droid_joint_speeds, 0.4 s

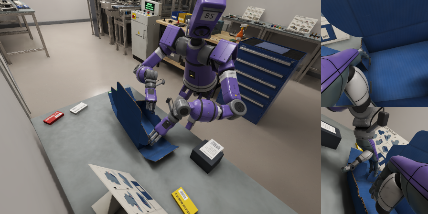R joints 62 29 -47 120 33 -65 19, 491 23 110, 22 21 -95, 69 66 30, 0, tips 21 44 80, 17 47 124, 6 43 75, -10 40 66. L joints 74 44 -55 102 53 -65 60, 544 112 51, -16 -40 -90, -98 -3 19, 96, tips 15 37 106, 21 -129 108, 5 -133 107, -13 -131 104. Torso joints 411. Base. Camera 1041 478 739, -63 -45 -63, -65 76 10

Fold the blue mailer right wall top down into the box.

[-0.28, 0.02, -0.12, -0.03, -0.27, 0.28, -0.03, 1.00, 0.000, 0.000, 0.000, 0.000, 0.000, 0.000, 0.000, 0.000, 0.000, 0.000, 0.000, 0.000, 0.01, -0.01, 0.00, -0.02, 0.02, 0.00, -0.02, 0.00, 0.000, 0.000, 0.000, 0.000, -0.003, -0.002, -0.004, 0.005, 0.000, 0.000, 0.000, 0.000, 0.000, 0.000, 0.000, 0.000]
